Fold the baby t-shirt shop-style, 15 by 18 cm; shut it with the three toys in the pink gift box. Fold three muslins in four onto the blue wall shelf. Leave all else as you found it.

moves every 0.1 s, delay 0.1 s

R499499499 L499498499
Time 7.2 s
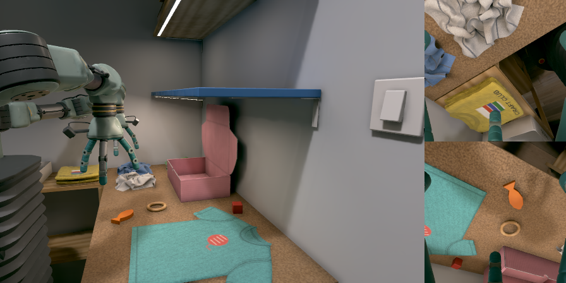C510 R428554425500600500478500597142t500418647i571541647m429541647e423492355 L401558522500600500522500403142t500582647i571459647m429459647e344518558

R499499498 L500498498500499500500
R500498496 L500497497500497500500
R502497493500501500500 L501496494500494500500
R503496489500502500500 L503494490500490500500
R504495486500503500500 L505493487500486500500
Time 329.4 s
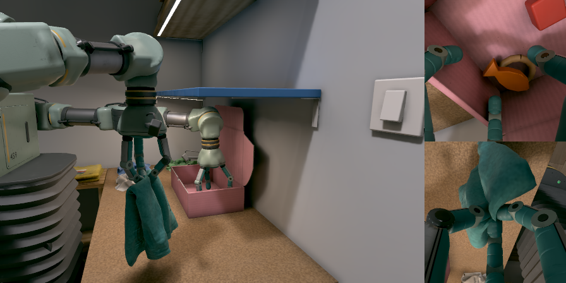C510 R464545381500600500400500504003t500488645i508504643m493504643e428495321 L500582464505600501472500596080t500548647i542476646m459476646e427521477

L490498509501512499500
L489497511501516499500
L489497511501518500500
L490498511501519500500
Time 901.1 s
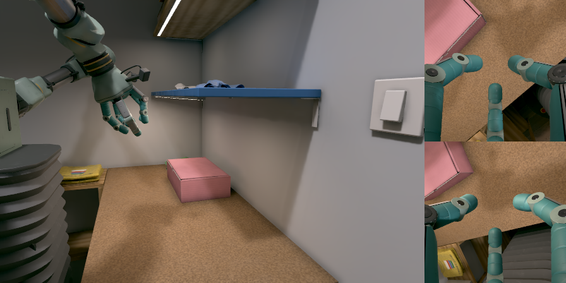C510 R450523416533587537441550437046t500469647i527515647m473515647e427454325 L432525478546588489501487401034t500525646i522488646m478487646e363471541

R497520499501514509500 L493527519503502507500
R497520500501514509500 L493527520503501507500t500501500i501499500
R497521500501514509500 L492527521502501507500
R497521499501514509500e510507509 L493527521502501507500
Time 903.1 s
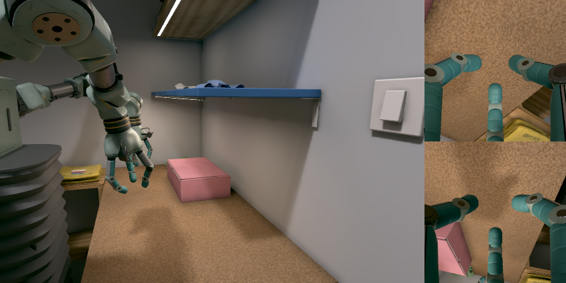C510 R448560417514597520403509523044t500470647i526515647m474515647e445472341 L424571517509600498492499400036t500526646i523487646m478487646e358492550

R498514504501516505500 L503513519501502503500
R498513505501515504500 L504512518501502503500
R497512504500514504500 L504511517501501502500e508510499
R498510504500512503500 L504509514502501502500e508510499
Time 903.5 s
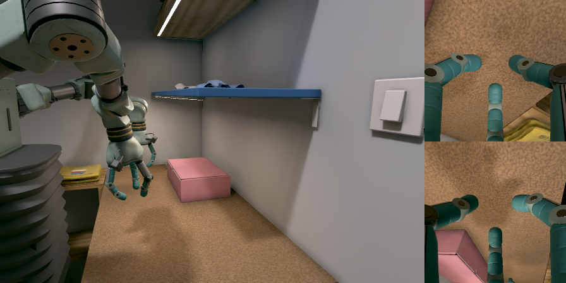C510 R447566419511598518410503543044t500470647i526515647m474515647e448477345 L425577525505600499489500401036t500526646i523487646m478487646e360494550

R498507502500509502500 L502506510
R499504501500506501500 L501503506501501501500
R499501499500503501500
R499500499
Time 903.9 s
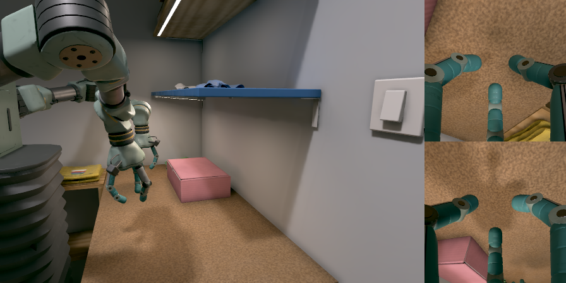C510 R447569420511598516415500553044t500470647i526515647m474515647e450479348 L426579529503600501488501401036t500526646i523487646m478487646e361497550

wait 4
L500498499
hold
hold
hold
B501504500
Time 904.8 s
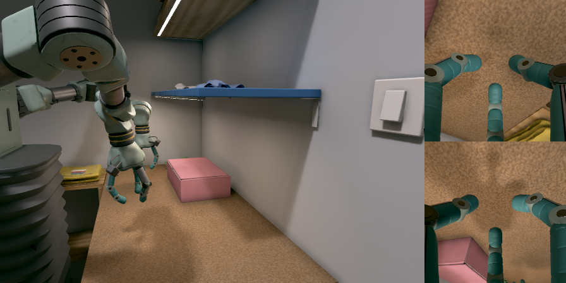C510 R447569420510598516415500553044t500470647i526515647m474515647e450480348 L427579529503600501488501401036t500526646i523487646m478487646e362497550

B502516500
B503529500
B503536500
B503533500
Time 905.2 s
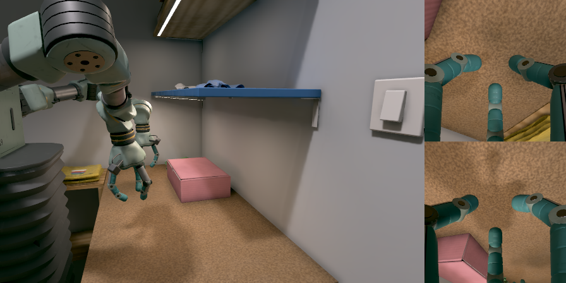C510 R446569427510598517415499553044t500470647i526515647m474515647e449480354 L426579536503600502488502401036t500526646i523487646m478487646e360497556

B502521500
hold
hold
hold
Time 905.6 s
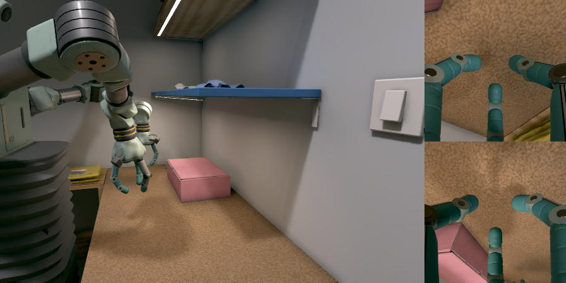C510 R443569437510598516415500553044t500470647i526515647m474515647e447480363 L423580545503600500488501401036t500526646i523487646m478487646e358497566

hold
hold
hold
hold
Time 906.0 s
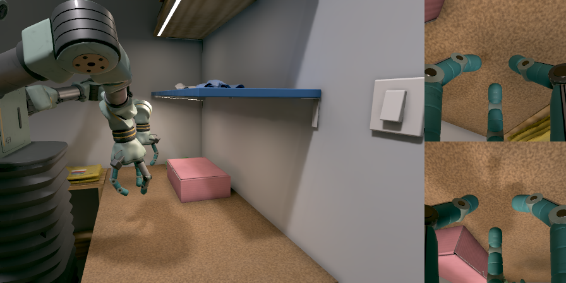C510 R444569435510598516415500553044t500470647i526515647m474515647e447480363 L423580544503600501488501401036t500526646i523487646m478487646e358497565

hold
hold
hold
hold
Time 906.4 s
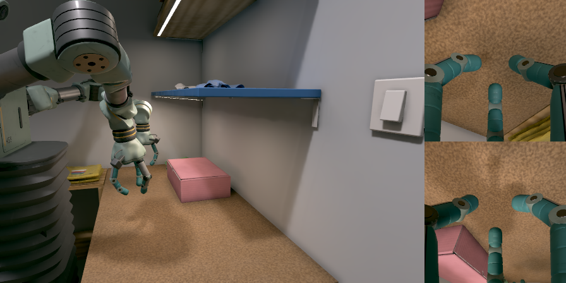C510 R444569435510598516415500553044t500470647i526515647m474515647e447480363 L423579544503600501488501401036t500526646i523487646m478487646e358497565

L500499507500502500500
L502499514500504501500
L506498525500507502500
L510498531500510502500
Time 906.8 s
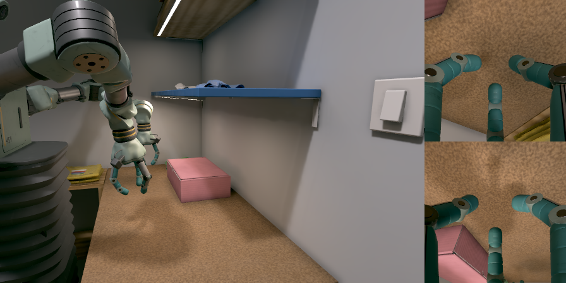C510 R444569435510598516415500553044t500470647i526515647m474515647e447480363 L424579547502600501484501401036t500526646i523487646m478487646e358497565

L514498534500511502500
L517499533500511501500
L521498531500511501500
L524498528500511500500
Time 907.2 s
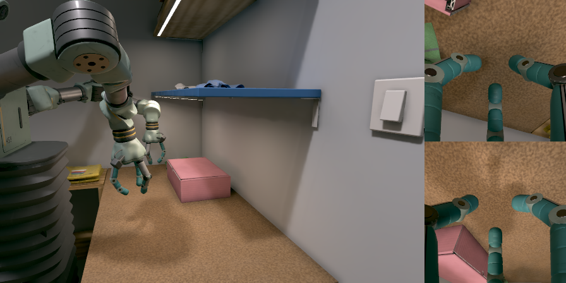C510 R444569435510598516415500553044t500470647i526515647m474515647e447480363 L430580560500600500471500404036t500526646i523487646m478487646e362497564

L528498525500511500500
L529498523501510499500
L526498517501508499500
L519498511501505499500
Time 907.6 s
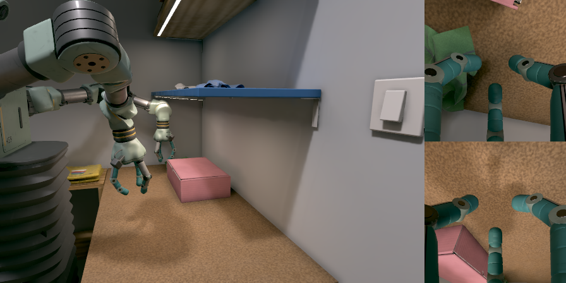C510 R444569435510598516415500553044t500470647i526515647m474515647e447480363 L442579571500600500457500410036t500526646i523487646m478487646e375500558

L510498505501503500500
hold
hold
hold
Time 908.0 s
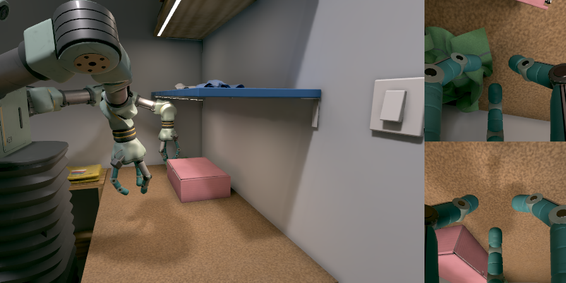C510 R444569435510598516415500553044t500470647i526515647m474515647e447480363 L445579573500600500454500411036t500526646i523487646m478487646e378501556

hold
L501498500500497500500
L503499502500493500500m499500500
L505500504500488500500
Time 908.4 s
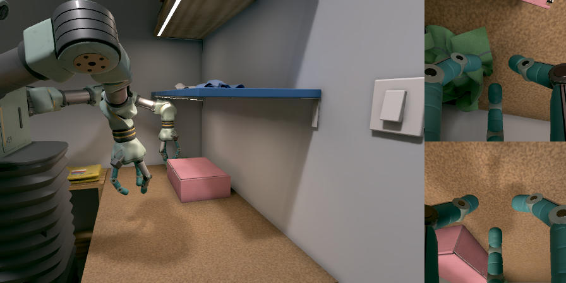C510 R444569435510598516415500553044t500470647i526515647m474515647e447480363 L445579573500600500457500410036t500526646i523487646m478487646e378501556

L506500506500483500500
L507501505500481499500
L507502504500481499500m500499500
L507504503501482500500
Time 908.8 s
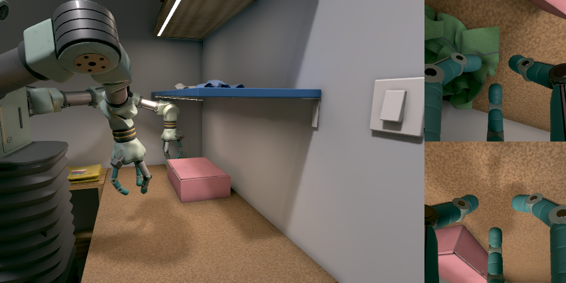C510 R444569435510598516415500553044t500470647i526515647m474515647e447480363 L448580576500600500477500403036t500526646i523487646m477487646e382504554

L507507502501482500500
L506515500501482500500
L505521500501483500500t500501500i501500500m499500500
L503521499501486500500
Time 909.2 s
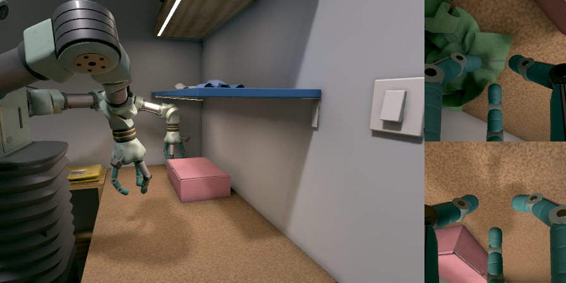C510 R444569435510598516415500553044t500470647i526515647m474515647e447480363 L451585577500600500501500400036t500526646i523487646m477486646e386508551

L501516499501491500500
L499508498
L498502498500498499500
hold
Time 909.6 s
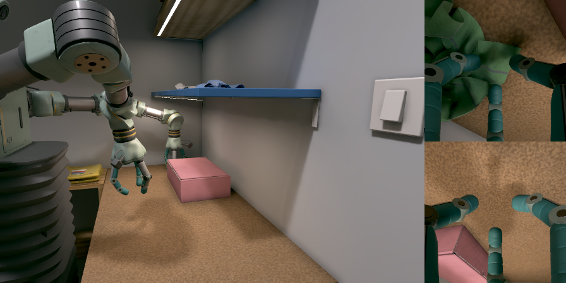C510 R444569435510598516415500553044t500470647i526515647m474515647e447480363 L452591577499600501512501401038t500527646i524487646m477486646e389513548

L498498499500500500500
L499498498
hold
hold
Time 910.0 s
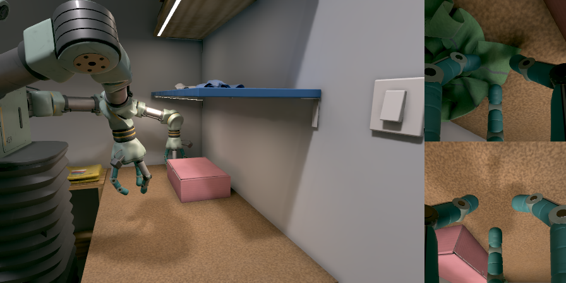C510 R444569435510598516415500553044t500470647i526515647m474515647e447480363 L452591577500600501512501401038t500527646i524487646m477486646e390513548

hold
hold
L497497498
hold
hold
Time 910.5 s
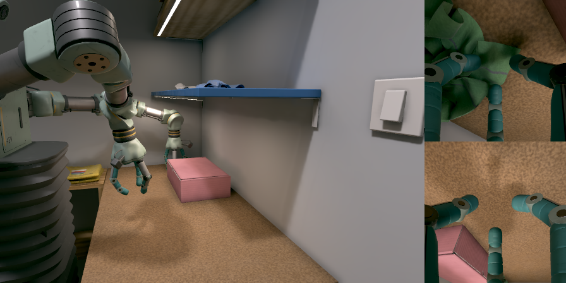C510 R444569435510598516415500553044t500470647i526515647m474515647e447480363 L452591577500600501512501401038t500527646i524487646m477486646e389513548

hold
L498498498503502500500t500501500
L499498498505504500500i501499500
L499498498507505500500
L499498499507505500500
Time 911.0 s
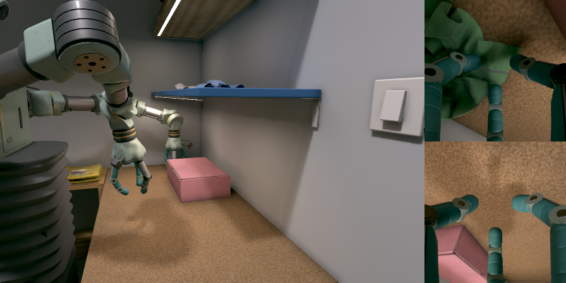C510 R444569435510598516415500553044t500470647i526515647m474515647e447480363 L452591577500600504510504401039t500528646i524487646m477486646e389512549

hold
L499498499
hold
hold
hold
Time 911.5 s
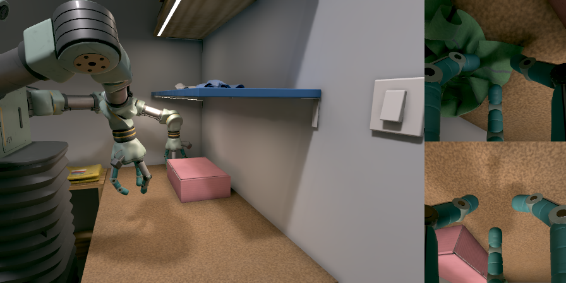C510 R444569435510598516415500553044t500470647i526515647m474515647e447480363 L452591577500600510505510401039t500528646i525486646m477487646e388510550

hold
L499500498
L498502498501500500500
L498503498
L498503499
L499503499
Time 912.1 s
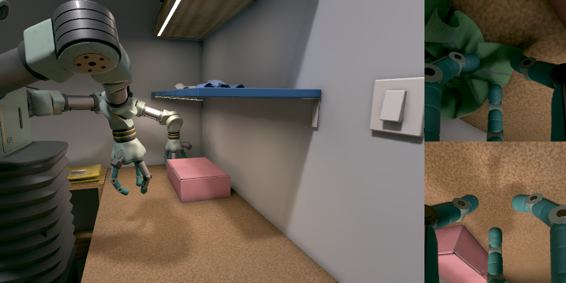C510 R444569435510598516415500553044t500470647i526515647m474515647e447480363 L452592577500599511505511401039t500528646i525486646m477487646e388511550

L499504499
L498504498
L498504498
L498503499
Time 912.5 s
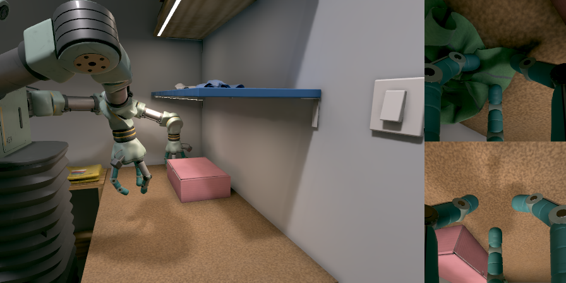C510 R444569435510598516415500553044t500470647i526515647m474515647e447480363 L452594577500599511505511401039t500528646i525486646m477487646e388513549

L498498499
Lm499499500
Lt500501501
hold
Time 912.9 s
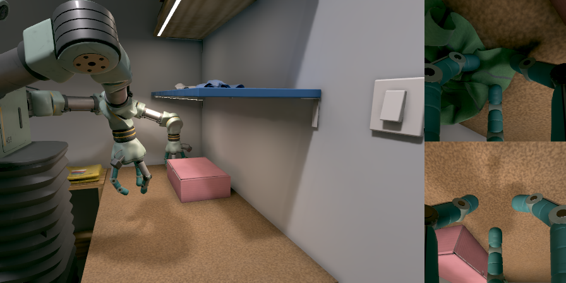C510 R444569435510598516415500553044t500470647i526515647m474515647e447480363 L452594577500599510505510401040t500527646i525486646m476486646e388513549

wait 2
Lt500501500
L499500499
hold
L499501499
hold
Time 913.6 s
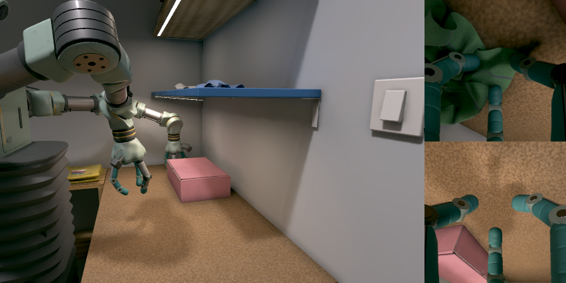C510 R444569435510598516415500553044t500470647i526515647m474515647e447480363 L452594577500599510505510401040t500528646i525486646m476486646e388513549

hold
L497501499
L494501498t500501501
L490500498
L487500497t500502501
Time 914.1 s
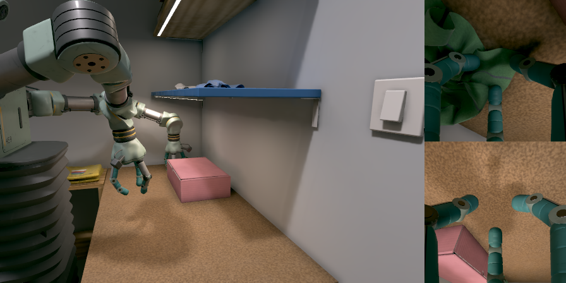C510 R444569435510598516415500553044t500470647i526515647m474515647e447480363 L452594577500599510505510401039t500527646i525486646m476486646e387512550

L485501497
L485501497500500501500t500503501
L485501496
L485500496t500504501
